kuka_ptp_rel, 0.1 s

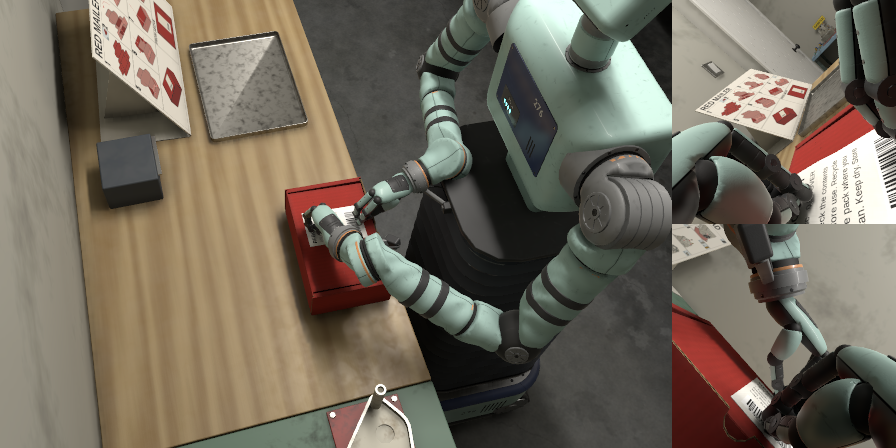R joints 9 25 -68 126 -30 -82 92, 325 -18 85, 61 12 -78, 77 17 62, 0, tips 12 40 103, 18 45 106, 4 41 105. L joints 18 13 -26 106 69 -68 -14, 417 -17 88, 18 -39 -91, -37 83 -43, 0, tips 12 -40 100, 21 -39 105, 3 -39 104. Torso joints 324. Base. Camera 612 659 1216, -18 -50 -85, -97 24 6

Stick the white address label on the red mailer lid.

R: PTP_REL {A1 0.21, A2 0.02, A3 0.21, A4 -0.41, A5 0.09, A6 0.34, A7 0.13}
R: SET_thumb({thumb_x -0.9, thumb_y -6.8, thumb_z 1.8})
R: SET_index({index_x 0.3, index_y 4.0, index_z 1.9})
R: SET_middle({middle_x 0.4, middle_y 2.4, middle_z 0.7})
L: PTP_REL {A1 -0.22, A2 0.11, A3 -0.03, A4 0.28, A5 -0.02, A6 -0.02, A7 0.06}
L: GRIP(0.5)
